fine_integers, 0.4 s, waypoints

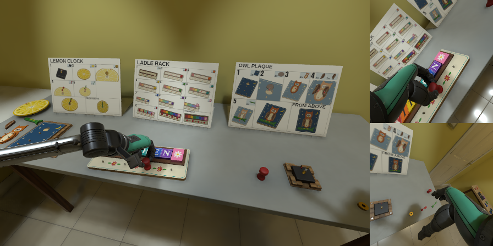R 421 -411 270, -1 0 -100, 69 -72 -1, 96, tips 15 -12 123, 21 106 124, 4 106 125, -13 107 122, -28 104 102. L 442 230 58, 3 5 -100, -93 37 -1, 18, tips 17 -30 124, 23 -64 125, 5 -63 124, -10 -41 58, -21 -40 52. Base. Head 11 32. Camera 148 18 495, 76 17 -63, 20 -98 -3
42091,-41149,26996,-29090,-11729,91,9600,1497,-1204,12306,2111,10565,12424,396,10633,12532,-1253,10669,12162,-2814,10437,10222,44191,22975,5787,-17340,25595,329,1820,1710,-3031,12357,2328,-6356,12457,523,-6346,12392,-952,-4093,5767,-2131,-4035,5202,0,0,0,1992,5507

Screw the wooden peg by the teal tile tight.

42112,-41146,26997,-29095,-11730,98,9600,1492,-1200,12307,2112,10562,12425,393,10631,12533,-1256,10666,12164,-2815,10434,10224,44309,23064,5756,-7791,29989,414,344,1739,-5555,11409,2149,-5111,12050,605,-5413,11985,-1052,-4181,5677,-2143,-4164,5079,-5,0,0,2008,5491
